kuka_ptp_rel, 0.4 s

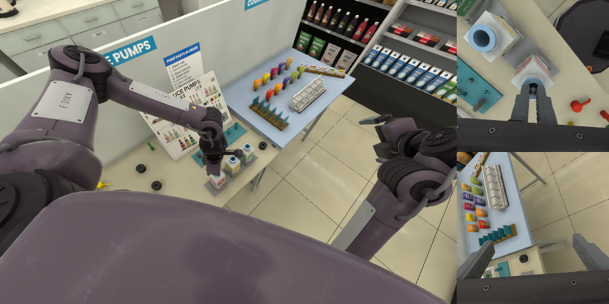R joints 6 -2 9 135 18 -102 23, 494 -289 1192, 64 0 -77, -58 -65 -49, 110. L joints 87 39 -121 112 -60 -14 84, 370 155 941, 0 0 -100, -97 -23 0, 9. Torso joints 886. Base. Camera 119 21 1580, 47 16 -87, 31 -95 0

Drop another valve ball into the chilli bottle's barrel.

L: PTP_REL {A1 -0.69, A2 -0.26, A3 -0.21, A4 -0.76, A5 0.58, A6 -0.31, A7 -0.52}
L: GRIP(6.8)
